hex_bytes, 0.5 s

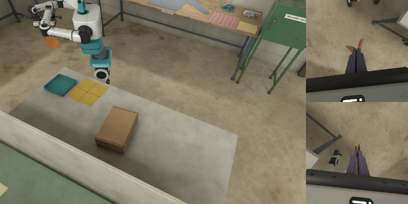R -978 1135 1766, 6 100 1, -17 0 99, 5. L -872 1135 1784, -5 100 -1, 17 0 -99, 2. Base. Camera 1327, 5 75 65, 100 -7 0

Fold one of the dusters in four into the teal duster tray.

8087FC7FD80E80F803FB07FB8048017F97EA803FFF8B1821C14
